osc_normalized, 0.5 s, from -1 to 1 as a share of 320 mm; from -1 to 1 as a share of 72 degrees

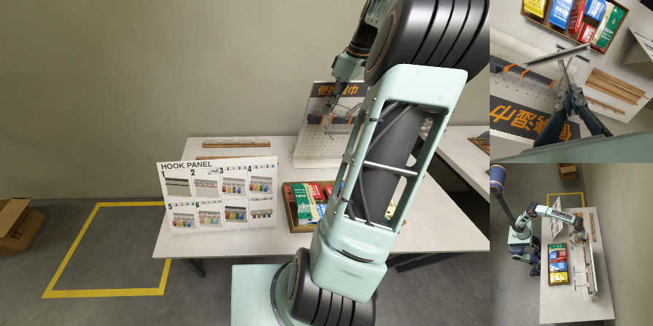R 574 -190 364, 8 5 -100, -64 77 -2, 2. Base. Camera -2 134 716, 66 -1 -75, -2 -100 0

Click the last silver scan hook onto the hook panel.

[0.020, -0.382, -0.063, 0.034, -0.028, -0.461, 1.00, 0.000, 0.000, 0.000]
